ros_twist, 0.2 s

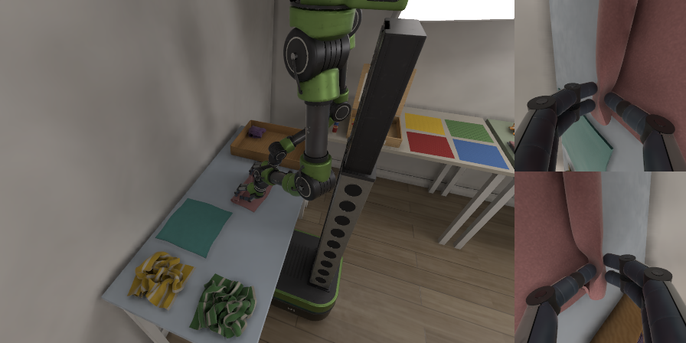R 378 -89 835, 79 -3 -62, 62 -2 79, 8, tips 0 -13 145, 12 12 146, -12 12 147. L 382 90 834, 79 -2 -61, -61 1 -79, 8, tips 0 13 145, 12 -12 146, -12 -12 146. Base. Camera -20 869 1760, 27 -70 -66, -93 -36 0

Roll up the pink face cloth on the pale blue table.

right_twist: {linear: {x: -0.018, y: 0.001, z: 0.010}, angular: {x: 0.02, y: 0.40, z: 0.00}}
right_gripper: {position: 0.010}
right_thumb: {thumb_x: 0.000, thumb_y: -0.015, thumb_z: 0.002}
right_index: {index_x: 0.000, index_y: 0.012, index_z: 0.001}
right_middle: {middle_x: 0.000, middle_y: 0.014, middle_z: 0.001}
left_twist: {linear: {x: -0.016, y: -0.002, z: 0.008}, angular: {x: 0.02, y: 0.42, z: 0.00}}
left_gripper: {position: 0.011}
left_thumb: {thumb_x: 0.000, thumb_y: 0.012, thumb_z: 0.002}
left_index: {index_x: 0.000, index_y: -0.010, index_z: 0.000}
left_middle: {middle_x: 0.000, middle_y: -0.011, middle_z: 0.001}
cmd_vel: {linear: {x: 0.000, y: 0.000}, angular: {z: 0.00}}
